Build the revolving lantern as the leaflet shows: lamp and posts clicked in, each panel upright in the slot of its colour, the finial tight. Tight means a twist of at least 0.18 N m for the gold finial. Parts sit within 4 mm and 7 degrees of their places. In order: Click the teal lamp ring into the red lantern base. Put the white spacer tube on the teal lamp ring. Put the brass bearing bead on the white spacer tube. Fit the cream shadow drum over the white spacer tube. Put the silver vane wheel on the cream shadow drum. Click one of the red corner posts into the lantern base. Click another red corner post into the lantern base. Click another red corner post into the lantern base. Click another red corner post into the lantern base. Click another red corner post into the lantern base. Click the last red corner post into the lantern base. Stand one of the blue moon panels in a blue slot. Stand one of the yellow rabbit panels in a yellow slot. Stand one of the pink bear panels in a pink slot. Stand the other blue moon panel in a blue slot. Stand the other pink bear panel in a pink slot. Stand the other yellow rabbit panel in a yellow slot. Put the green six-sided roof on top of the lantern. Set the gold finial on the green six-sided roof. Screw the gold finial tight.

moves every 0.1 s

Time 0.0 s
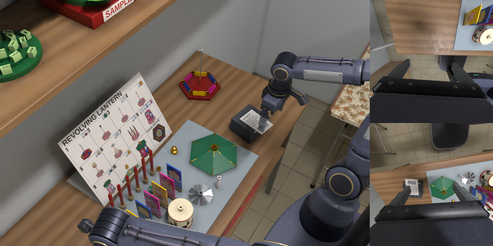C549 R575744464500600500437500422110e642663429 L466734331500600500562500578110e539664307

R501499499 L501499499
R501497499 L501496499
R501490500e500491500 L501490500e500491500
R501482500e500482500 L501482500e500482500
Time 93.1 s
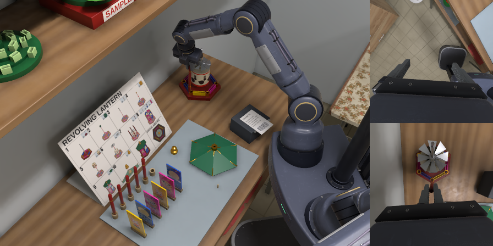C549 R510770558513596524588500452011e554671504 L549723303500600500485500599110e617653340

R506503506
R503505503
R501508501
R501509500
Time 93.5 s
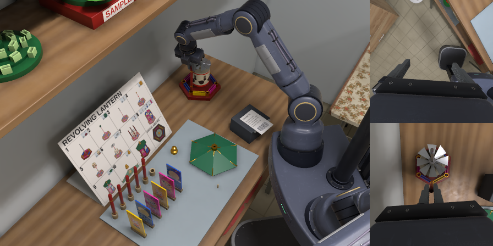C549 R511773560514596525588500452011e553672505 L549723303500600500485500599110e617653340

R501506499
hold
hold
R501499500
R501500500
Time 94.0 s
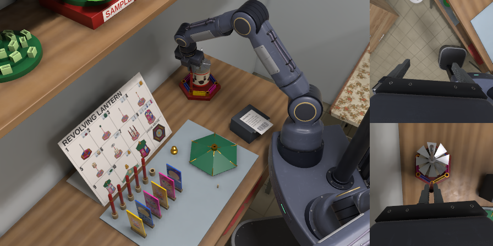C549 R511774560514596525588500452011e553673505 L549723303500600500485500599110e617653340

R501502500
R501505500
R501507500
R501507500
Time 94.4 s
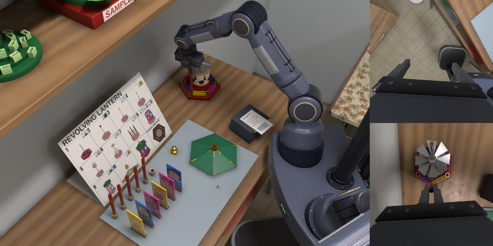C549 R511777560514596525588500452011e552674505 L549723303500600500485500599110e617653340

R501507500
R501510500
R501510500
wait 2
R501506501
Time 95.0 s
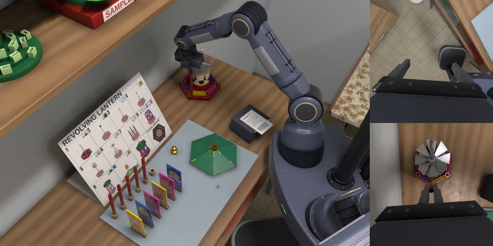C549 R511777560514596525588500452011e551674505 L549723303500600500485500599110e617652340

R501503501
R501500501
R501497501
hold
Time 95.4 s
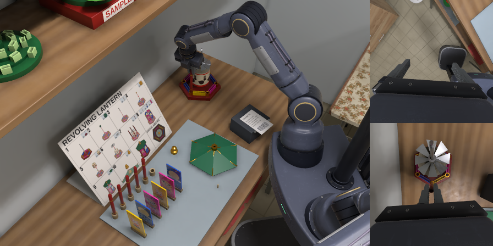C549 R511777560514596525588500452011e552674505 L549723303500600500485500599110e617653340

hold
R501497500
hold
hold
R501498500
R501499500500500500511
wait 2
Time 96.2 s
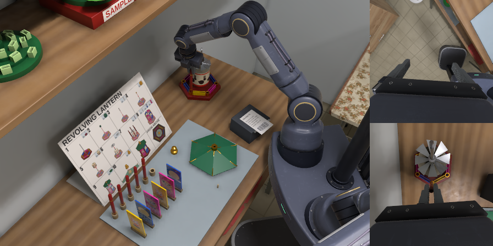C549 R511777560514596525588500452011e552674505 L549723303500600500485500599110e617653340

hold
hold
hold
R501500499
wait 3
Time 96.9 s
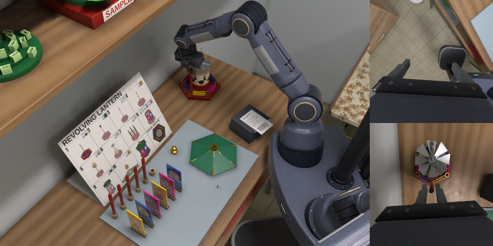C549 R511777560514596525588500452022e552674505 L549723303500600500485500599110e617653340

R501485500
R500473496
R494478478
R486491459500500500507
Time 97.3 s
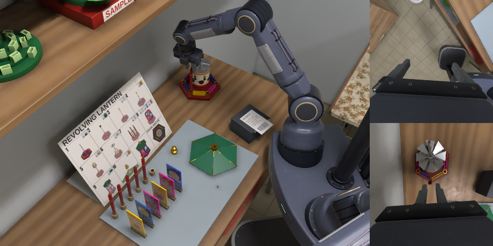C549 R509769554513596525588500452022e555670503 L549723303500600500485500599110e617653340

R482497450
R481498448
R482499448
R482499448
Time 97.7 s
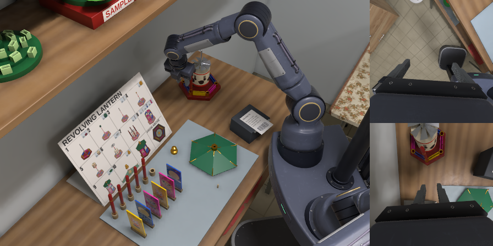C549 R501768531514596525588500452029e553667494 L549723303500600500485500599110e617653340

R481499448
R481500449
R481500451
R481500449e488505475
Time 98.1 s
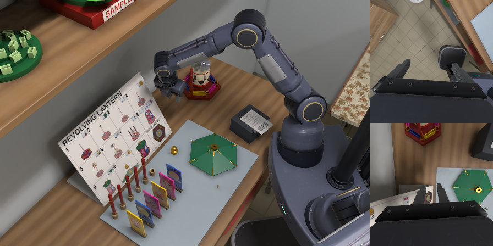C549 R492768509514596525588500452029e549668485 L549723303500600500485500599110e617653340

R482500450e488506474
R481499448
R481500449
R482500450
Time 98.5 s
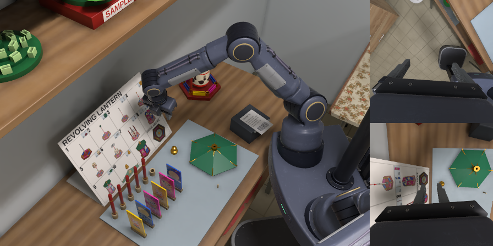C549 R484769487514596525588500452029e543671474 L549723303500600500485500599110e617653340

R482500450
R481500450
R481501450
R481501451
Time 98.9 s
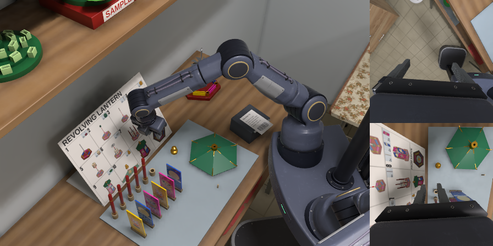C549 R475769464514596525588500452029e538678463 L549723303500600500485500599110e617653340

R481502452499500501500
R482502455
R487502465
R491502476
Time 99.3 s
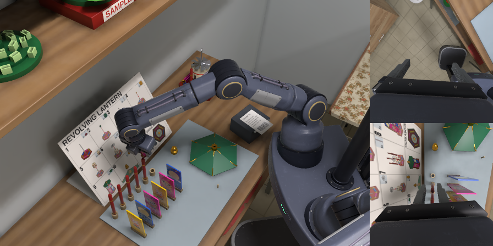C549 R468770446513596525588500452029e532688453 L549723303500600500485500599110e617652340

R496501489
hold
hold
hold
hold
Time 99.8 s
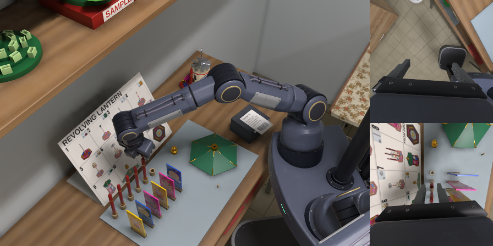C549 R467770445513596524588500452029e532690451 L549723303500600500485500599110e617652340

hold
R501499502
hold
R501500502
hold
hold
R501499501
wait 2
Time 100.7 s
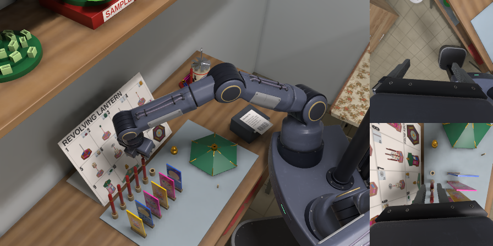C549 R467770445513596524588500452029e532690451 L549723303500600500485500599110e617652340

R501509500
R501518500
R501521500
R501517500
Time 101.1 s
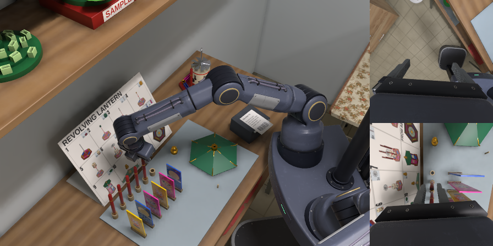C549 R467776445513596524588500452029e530693451 L549723303500600500485500599110e617653340

R501509501
hold
hold
R501499500500500500472
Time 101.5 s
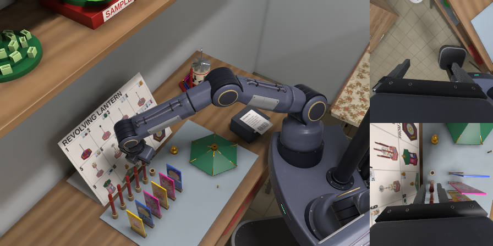C549 R467779445513596524588500452029e530693451 L549723303500600500485500599110e617652340

hold
hold
hold
hold
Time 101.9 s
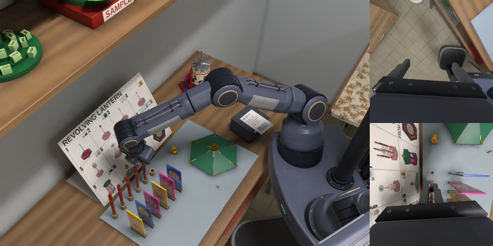C549 R467779445513596524588500452011e530694450 L549723303500600500485500599110e617652340

hold
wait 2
R501491501
R501483501
R501476501
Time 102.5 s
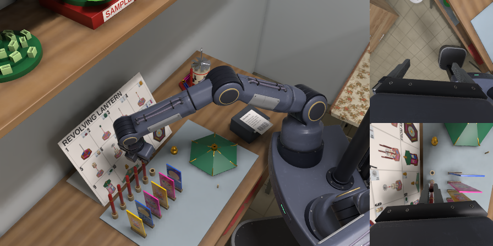C549 R467774445513596524588500452011e530692451 L549723303500600500485500599110e617652340

R503474504
R512481521500498500500
R522490540500496500500
R527496548500496500500e519468523
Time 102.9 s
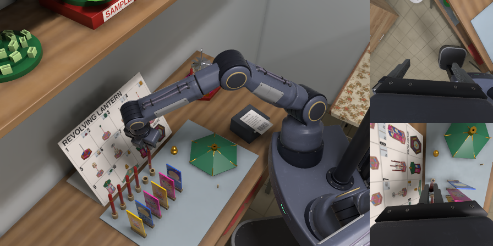C549 R473768456512596525590500455011e535682456 L549723303500600500485500599110e617652340

R528497549500496499500e519472523
R528498549500496499500
R528499549500496500500
R529500548500496500500
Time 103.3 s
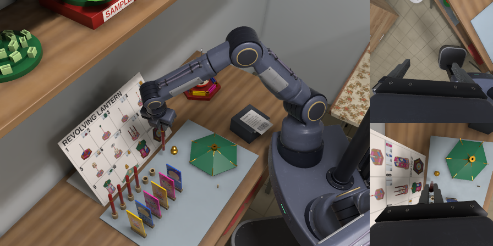C549 R485767477511596525592500461011e544671467 L549723303500600500485500599110e617652340

R529500548500495500500
R529500548501495500500
R528500548501496500500
R528500547500496500500
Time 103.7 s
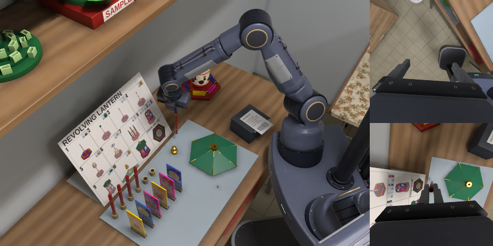C549 R497768497509596526595500468011e553664479 L549723303500600500485500599110e617652340

R528499547500496500500
R528499547500496500500
R528500547500496500500
R529501548500495500500
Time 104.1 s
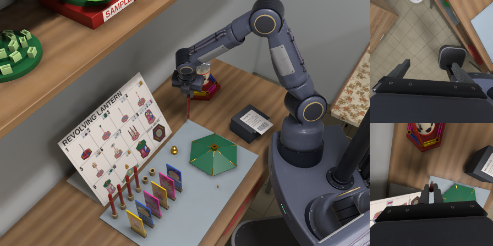C549 R509768518507596526597500474011e561660489 L549723303500600500485500599110e617652340

R528501546500495500500
R527500547501496500500
R527501547501496500500
R527502547500496500500
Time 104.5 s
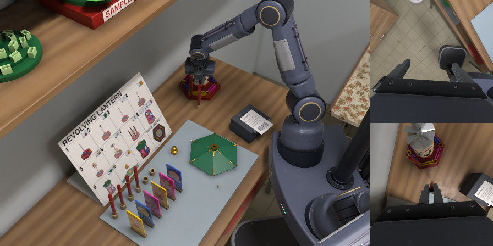C549 R520769538505596527598500481011e568659497 L549723303500600500485500599110e617652340

R526502545500496500500
R520501536500497500500
R513500524501498500500
R507500512501499500500
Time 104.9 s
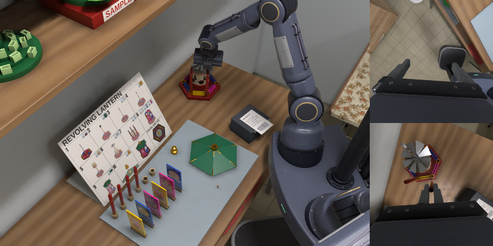C549 R528770552504596528599500485011e571660502 L549723303500600500485500599110e617652340

hold
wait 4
R501499499
hold
R501500499
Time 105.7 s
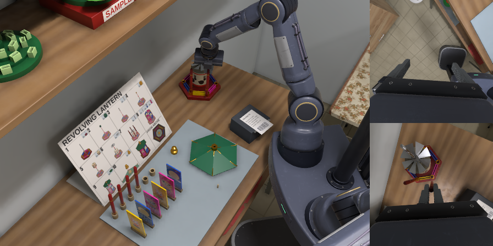C549 R528770552504596528599500485011e571660502 L549723303500600500485500599110e617652340

hold
hold
R501499500
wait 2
R503500506497500501500
R504501513495500501500
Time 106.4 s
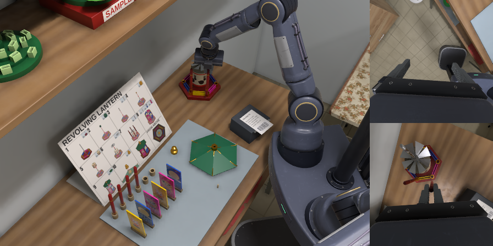C549 R528770553504596526599500485011e571660503 L549723303500600500485500599110e617652340

R505502514495500501500
R504502512496500501500
R502502507
R502504503
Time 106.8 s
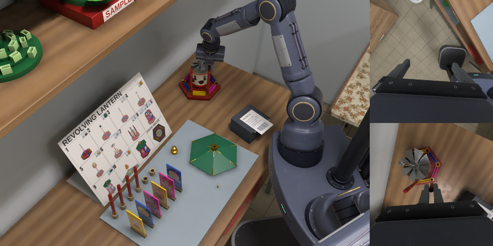C549 R529771558503598520599500485011e571662506 L549723303500600500485500599110e617652340

R501508500
R501510500
R501506500
hold
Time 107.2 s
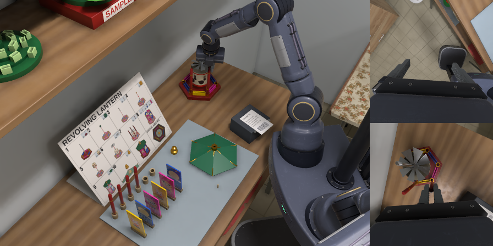C549 R529773558503598521599500485011e570663507 L549723303500600500485500599110e617652340

hold
R501501500
R501497500
R501496500
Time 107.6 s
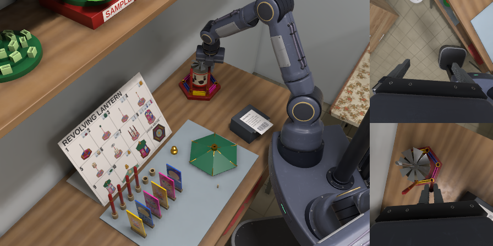C549 R529773558503598521599500485011e570663507 L549723303500600500485500599110e617653340

R501496500
hold
hold
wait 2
R501501499
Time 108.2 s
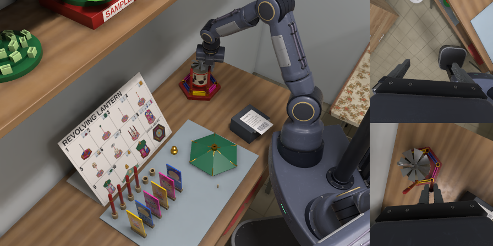C549 R529772558503598521599500485011e570662507 L549723303500600500485500599110e617652340

R501505499
R501507500
R501505500
hold
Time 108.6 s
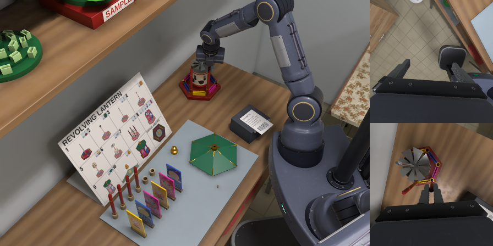C549 R529773558503598521599500485011e570663507 L549723303500600500485500599110e617652340

hold
R501501500499500500500
R501496500
hold
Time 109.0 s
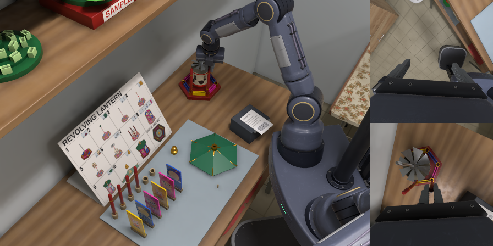C549 R529773558503598520599500485011e570663507 L549723303500600500485500599110e617653340

R500496501
hold
hold
R501500500
hold
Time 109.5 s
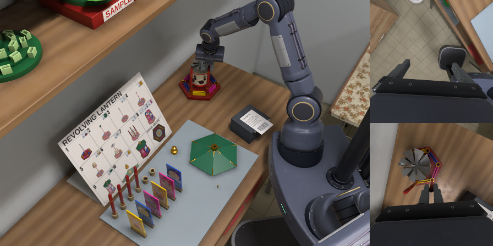C549 R529772558503598520599500485011e570662507 L549723303500600500485500599110e617652340

hold
hold
R501501501
R501504501
R501507500
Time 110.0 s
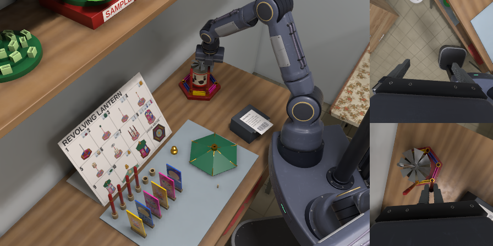C549 R529773559503598520599500485011e570663507 L549723303500600500485500599110e617652340

R501505500
hold
R501505500
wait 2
R501500499
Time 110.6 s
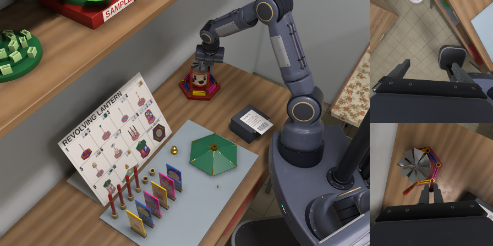C549 R529773559503598520599500485011e569663508 L549723303500600500485500599110e617652340

R501496499
R502495498
R503497497
R503499498
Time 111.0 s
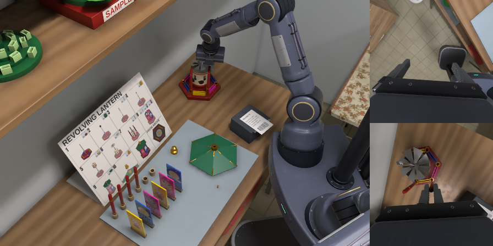C549 R530772558503598520599500485011e571662507 L549723303500600500485500599110e617652340

hold
R501499500
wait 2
R501500499
R501501499e496500497
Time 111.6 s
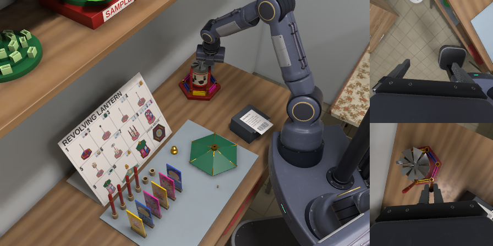C549 R530772558503598520599500485011e571662507 L549723303500600500485500599110e617652340

R501505500
R501507500
R502505500
hold
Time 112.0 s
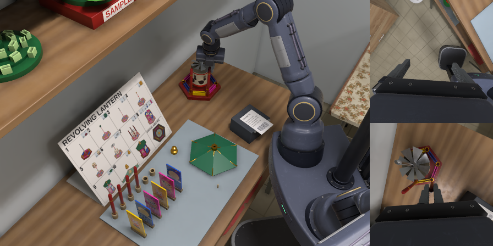C549 R530773558503598520599500485011e569662506 L549723303500600500485500599110e617652340

hold
R501500500
R502496500
R502495502
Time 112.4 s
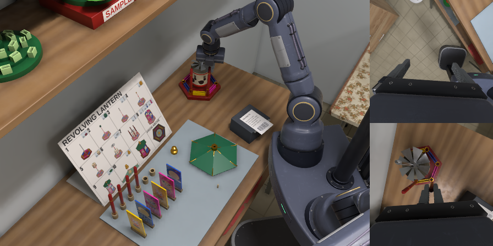C549 R530772558503598520599500485011e570662506 L549723303500600500485500599110e617652340

R502497504
R501499503
hold
hold
hold
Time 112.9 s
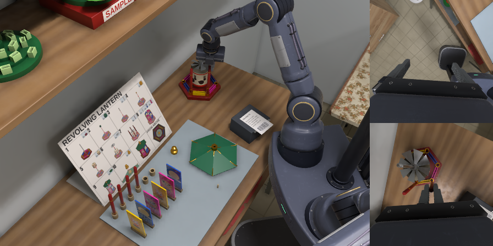C549 R530772559503598520599500485011e570662507 L549723303500600500485500599110e617652340

hold
R501501500
R501505500
R501507500
R501505500
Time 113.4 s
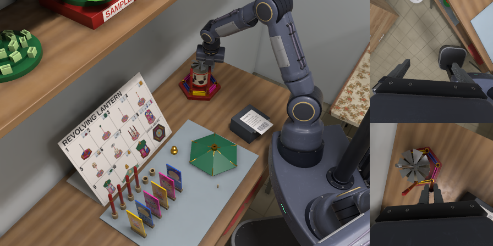C549 R530773559503598520599500485011e569663507 L549723303500600500485500599110e617652340

hold
hold
R501500499
R501496499
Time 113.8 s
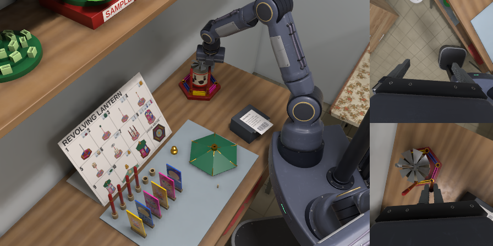C549 R530773559503598520599500485011e569663507 L549723303500600500485500599110e617652340

R500495498
R499496498
R499498498
hold
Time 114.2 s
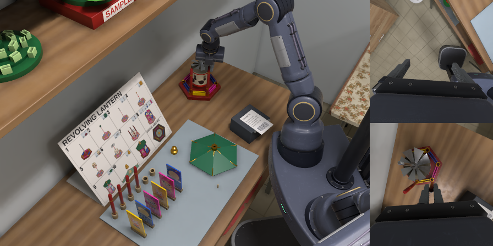C549 R529772558503598520599500485011e570662506 L549723303500600500485500599110e617652340

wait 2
R501500500
R501501500
R501505500
R501507500
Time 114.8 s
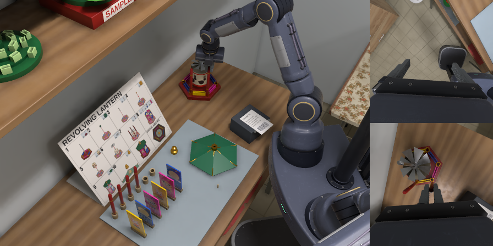C549 R529773558503598520599500485011e569663507 L549723303500600500485500599110e617652340

R501505500
hold
hold
R501500500
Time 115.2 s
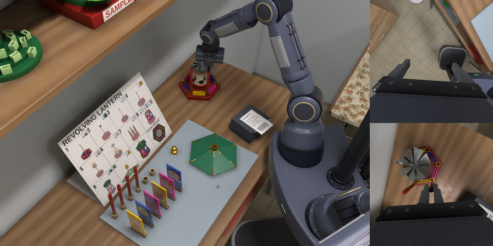C549 R529773558503598520599500485011e569663507 L549723303500600500485500599110e617652340

R501496500
R503495500
R505496501
hold
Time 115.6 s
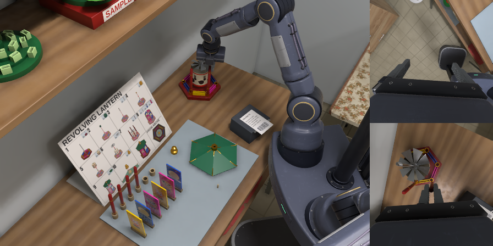C549 R530772558503598520599500485011e570662506 L549723303500600500485500599110e617652340

hold
hold
R501500500
R501501500
R501505499
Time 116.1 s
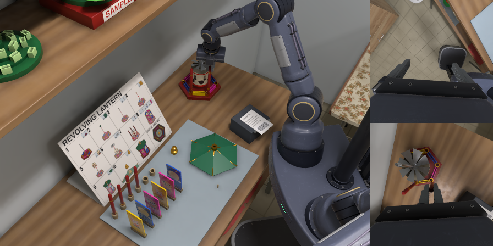C549 R530773558503598520599500485011e570662507 L549723303500600500485500599110e617652340

R501507499
R501505500
hold
hold
R501500500
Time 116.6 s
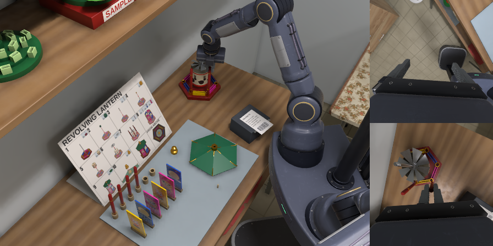C549 R530773558503598520599500485011e569663507 L549723303500600500485500599110e617652340

R501496500
R500495500
R498496501
R497498502
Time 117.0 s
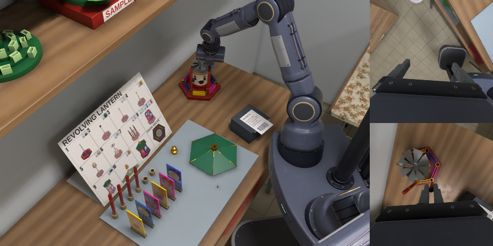C549 R529772558503598520599500485011e570662507 L549723303500600500485500599110e617652340

R498500502
hold
R501499500
hold
hold
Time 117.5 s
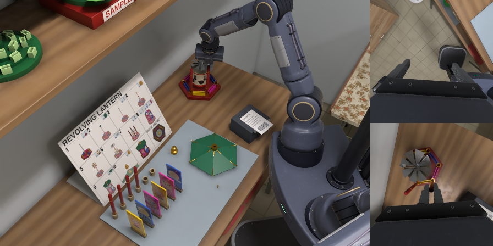C549 R529772559503598520599500485011e569663507 L549723303500600500485500599110e617652340

hold
R501501499
R501505499
R501508500
hold
